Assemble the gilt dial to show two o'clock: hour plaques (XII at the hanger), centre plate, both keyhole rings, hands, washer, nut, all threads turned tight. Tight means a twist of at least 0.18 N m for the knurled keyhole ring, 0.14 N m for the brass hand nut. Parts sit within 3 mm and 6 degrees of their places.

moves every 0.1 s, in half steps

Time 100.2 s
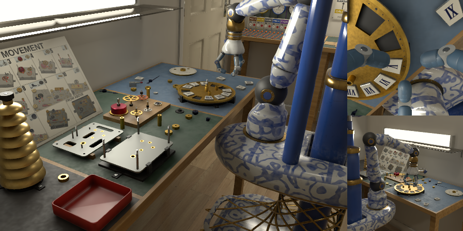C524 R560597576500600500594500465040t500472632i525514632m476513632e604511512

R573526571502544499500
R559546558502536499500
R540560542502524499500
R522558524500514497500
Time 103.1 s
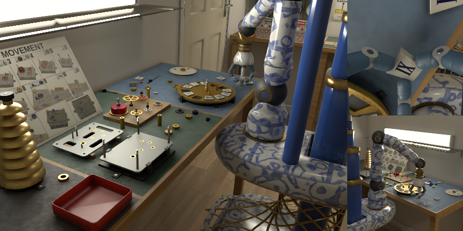C524 R575611590501600500579500438029t500478631i520510632m480510632e590509522

R472422475500474500500m510496495e561506461
R458424462500460500500
R445438451498446501500
R436454445498438501500i490497495m510496494
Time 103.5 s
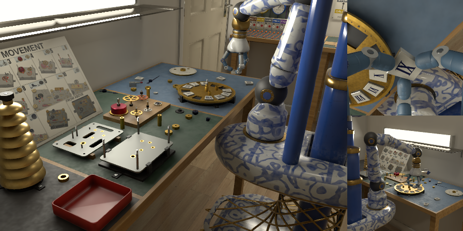C524 R564595581500600501595500468028t500478631i520510632m480510633e603511513

R435468443497438500500
R432478440497436500500
R430488440498434501500i490498495
R430496440498432501500e508502519
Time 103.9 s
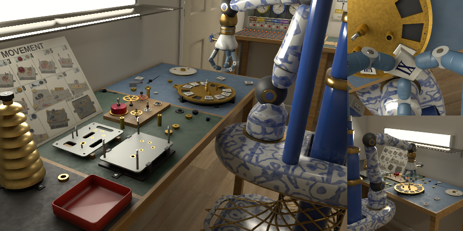C524 R550591568501600501599499517028t500479631i520510632m480510633e607512513

R430502440498432501500e500498524
R431510439498434501500t500503499m511496494
R431516439498434501500
R431524441498436501500
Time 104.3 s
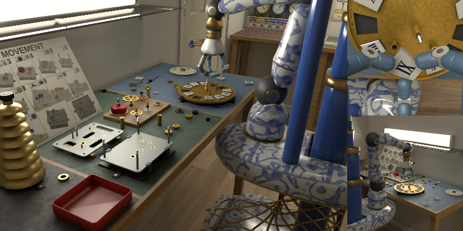C524 R534594555500600501578499563028t500479632i520510632m480510633e605511518

R433534445498438501500
R446542453498448501500
R460548465498462501500m511496493
R475548479498476501500
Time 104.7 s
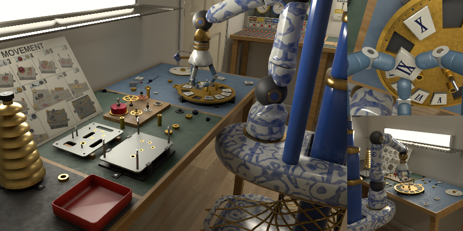C524 R524603546501600501552499585028t500479632i520510632m480510632e595510520

R487540489498488501500
R496522495i489499495
R499508498
hold
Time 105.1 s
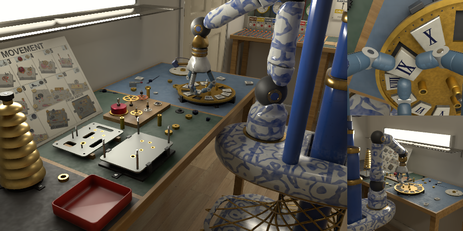C524 R523607545500600500549500587028t500479632i520510632m480510632e592509520

hold
R502510499500498503500
R502518496500494503500
R502516496500496500500
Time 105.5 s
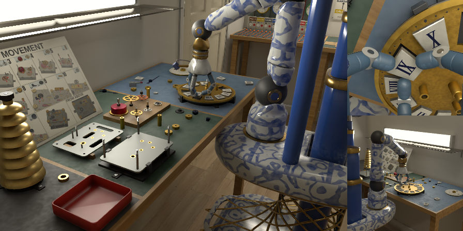C524 R523610545499600500547500588028t500479632i520510632m480510632e592509520

R499512498
R500508500i489498494
R500506500
R500504500m512496493
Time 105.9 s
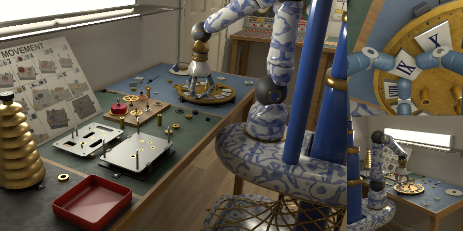C524 R523612545499600500547500588028t500479632i520510632m480510632e590509520

hold
Rm511497493
Rt500502499
Ri492498495m509497495
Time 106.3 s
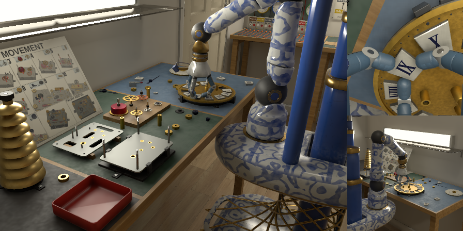C524 R523612545499600500547500588028t500479632i520510632m480510632e590509520

Rt500501500i497500499m503499499
R500498500t500499500i501500500m499500500
R500496500t500498500i501501500m499501500
R501492502t500497500i502501500m498501500
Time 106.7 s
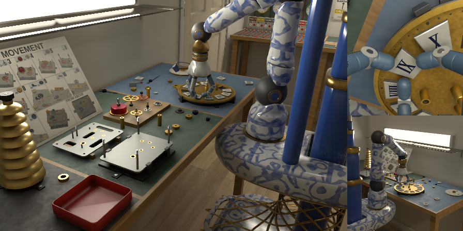C524 R523611545499600500547500588030t500477632i521511632m479511632e590509520

R506480508500502500500t500495500i504503500m496503500
R510466517502506499500
R523452535502514499500
R537444555502522499500m499501500
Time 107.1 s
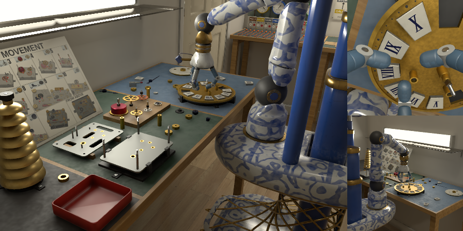C524 R526604549500600501552500585039t500473632i524513632m476513632e596510520

R552450569502528499500t500499501e539506499
R564460575500532497500m500501500e533506498
R572476579500536497500e525506494
R574492579502536499500
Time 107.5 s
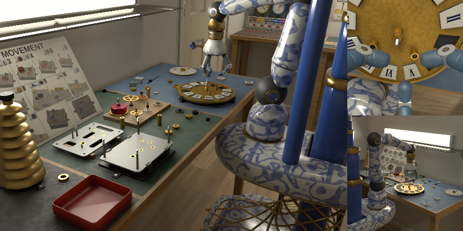C524 R541595567500600501573500568040t500472633i525513632m476514632e603511519

R579504579500536497500
R582514576500536497500
R581522575502536499500
R581526572503536498500
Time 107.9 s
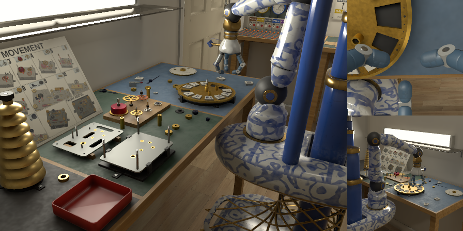C524 R559599584500600500589500546040t500472633i525513632m476514632e602511518

R579530572502534496500
R580534573502534499500
R579536569502534499500
R576536564502534499500
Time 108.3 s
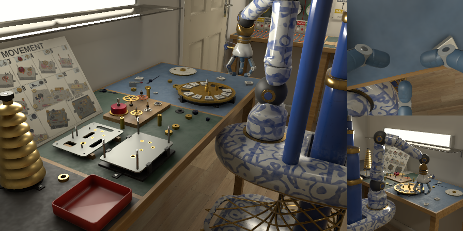C524 R575605597500600500597500524040t500472633i525513632m476514632e589509524

R566534558503532498500
R554532547503528498500
R539526534502522499500e442514546
R526520523502516499500
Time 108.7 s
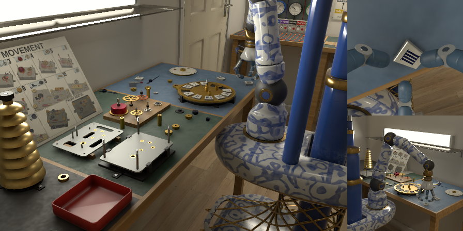C524 R587612608501600500600499501040t500472633i525514632m476514632e572512536

R513510511502508499500
hold
hold
R500500500
hold
